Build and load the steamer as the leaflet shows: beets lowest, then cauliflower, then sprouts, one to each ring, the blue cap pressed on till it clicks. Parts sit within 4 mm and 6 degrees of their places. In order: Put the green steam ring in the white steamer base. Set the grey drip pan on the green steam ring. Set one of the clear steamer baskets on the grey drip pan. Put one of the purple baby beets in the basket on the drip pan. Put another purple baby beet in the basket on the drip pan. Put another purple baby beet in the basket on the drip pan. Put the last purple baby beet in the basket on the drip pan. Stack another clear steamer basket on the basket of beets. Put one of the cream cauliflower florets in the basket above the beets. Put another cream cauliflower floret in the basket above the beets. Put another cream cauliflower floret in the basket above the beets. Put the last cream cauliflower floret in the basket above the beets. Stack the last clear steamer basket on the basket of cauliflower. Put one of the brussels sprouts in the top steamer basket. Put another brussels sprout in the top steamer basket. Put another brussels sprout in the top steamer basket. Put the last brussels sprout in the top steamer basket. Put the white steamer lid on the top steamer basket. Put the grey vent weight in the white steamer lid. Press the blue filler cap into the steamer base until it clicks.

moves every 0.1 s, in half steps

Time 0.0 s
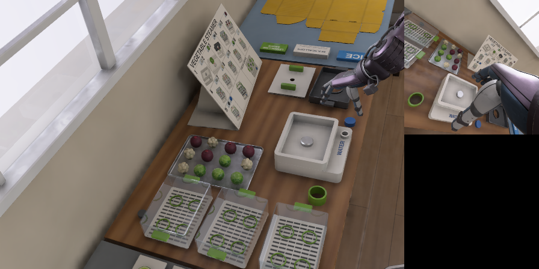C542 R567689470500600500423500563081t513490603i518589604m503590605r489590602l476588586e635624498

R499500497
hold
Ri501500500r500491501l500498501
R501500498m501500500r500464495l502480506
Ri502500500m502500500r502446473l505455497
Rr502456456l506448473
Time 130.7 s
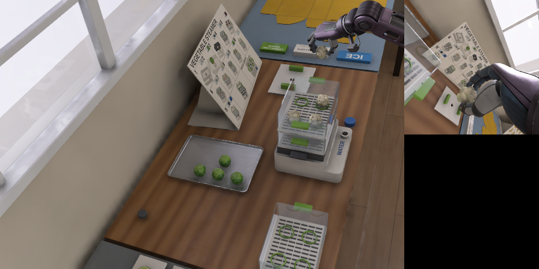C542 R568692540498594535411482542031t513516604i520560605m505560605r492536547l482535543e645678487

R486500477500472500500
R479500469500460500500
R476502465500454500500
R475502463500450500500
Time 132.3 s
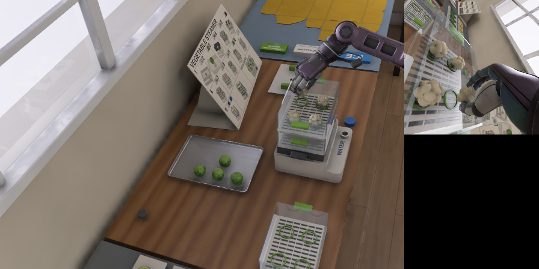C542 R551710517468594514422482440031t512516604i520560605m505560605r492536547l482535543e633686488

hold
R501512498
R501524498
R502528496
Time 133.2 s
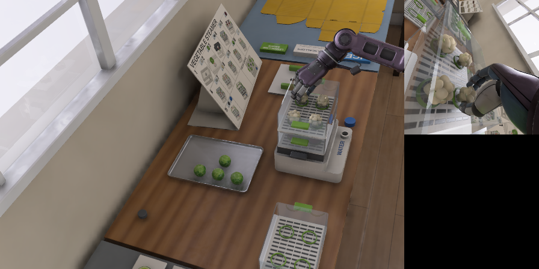C542 R551716517468594514422482440031t512516604i520560605m505560605r492536547l482535543e634689488

Rt500503500i500499500m500498500
R501498498t500499500i500501500m500501500
Rt500497500i500503500m500503500
Rt500495500i500505500m500505500
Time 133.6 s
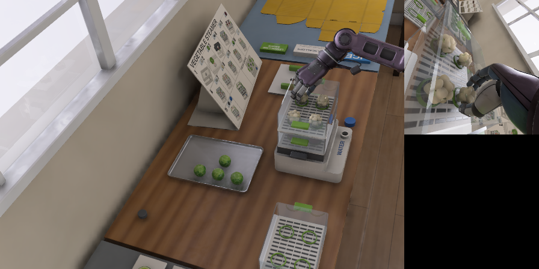C542 R551716517468594514422482440035t512514605i520562605m505562605r492536547l482535543e634689488

Rt500494500i500506500m500507500r500500503l500500502
Rt500497500r500499503l500499503
Rr500498506l501498505
R502494496l500499503
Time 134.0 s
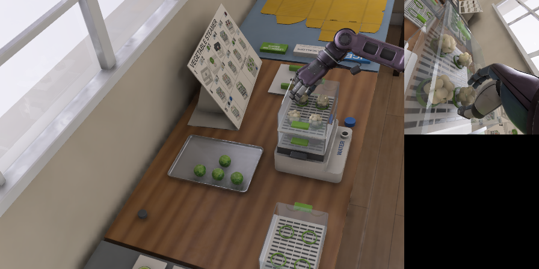C542 R551716517468594514422482440045t512510605i520567605m505568605r492534552l482533547e634689488

R502470496i500501500r500500503l500500502
R499442493r500500502l500500501
R491424476500506496500r500500502l500500501
R481424453499514493500l500500501
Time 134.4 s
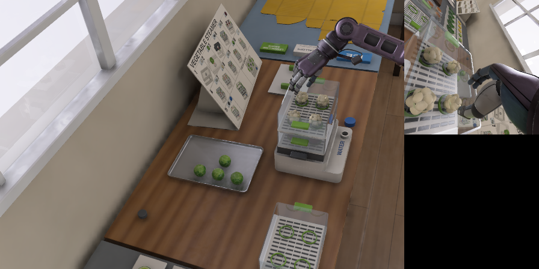C542 R550704514470594515420484442046t512510605i520568605m505569605r492534555l482533548e633685488

R470444424498522490500l500500501e508466497
R462470403499528488500l501499502
R459488395497530486500
R458496392495532487500
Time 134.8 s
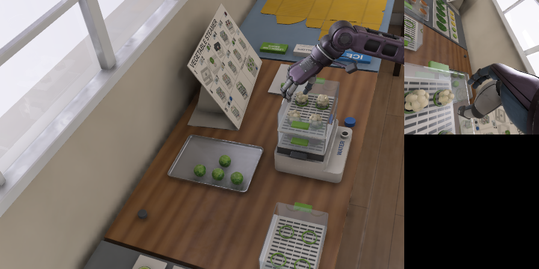C542 R543698495482597519409491459046t512510605i520568605m505569605r492534555l482532550e633679487

R457502394493532486500
R457510394492532488500e455470489
R458516396492530488500
R460522397492530488500
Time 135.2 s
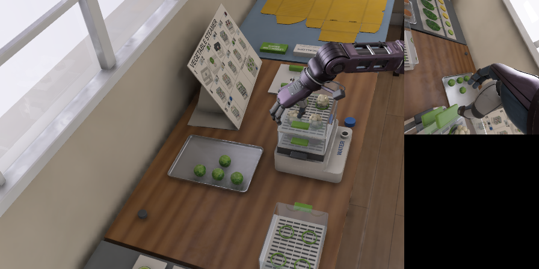C542 R534701474495599517402499481046t512510605i520568605m505569605r492534555l482532550e624674485

R460528397492530488500
R459534399491530490500
R460542402491530490500e426486470
R464546403491530492500e426488465
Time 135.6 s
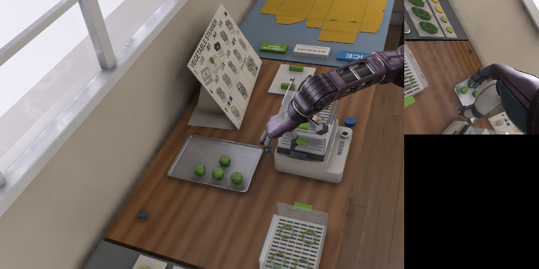C542 R527709453507599511400506502046t512510605i520568605m505569605r492534555l482532550e609670479

R464550408491528492500e429480458
R467556411491528492500e429486453
R466560413490526493500e427502453
R467564416490526493500
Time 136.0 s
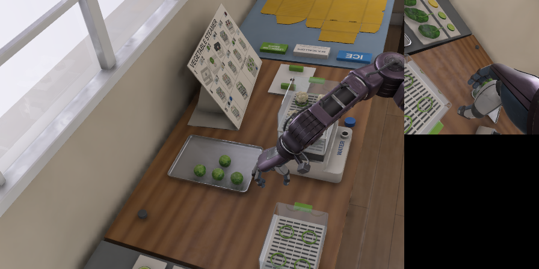C542 R521719437513599503403512519046t512510605i520568605m505569605r492534555l482532550e594668470

R468566418490524493500e433516449
R472568424492522494500e439510445
R480566441495518498500e452516455
R488560462496512498500
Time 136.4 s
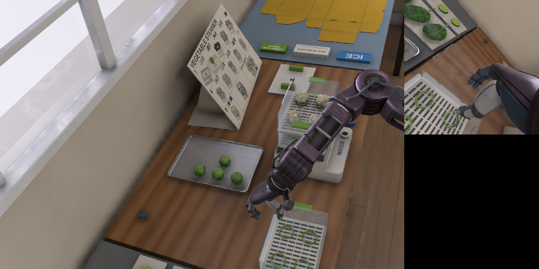C542 R515735421517598495408518534046t512510605i520568605m505569605r492534555l482532550e581672459

R495538482
hold
hold
hold
hold
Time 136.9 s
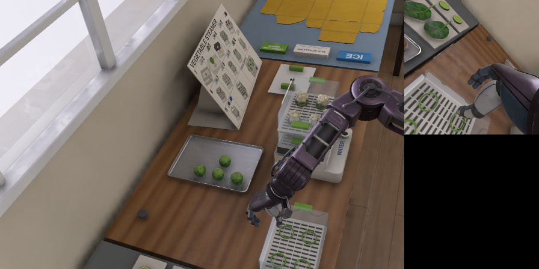C542 R514738420518598494408519535046t512510605i520568605m505569605r492534555l482532550e579675458

R501526498t500506500i500494500m500494500
R501550498t500512500i500488500m500488500
R501558498i500488500m500488500
R501550498t500503500i500498500m500498500
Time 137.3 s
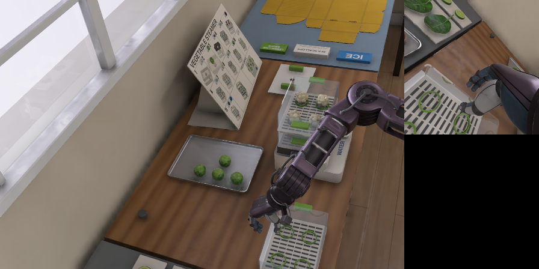C542 R514746420518598494408519535027t512519605i520558605m505559606r492534555l482532550e578679458

R501530498t501506499i500497500m500497499r500500499l500501499
Rt500504500i500497500m500497500r499500500l500501500
Rt500504499i500497499m500497499
Rt500507498i499495499m500495499r500500499l500500499
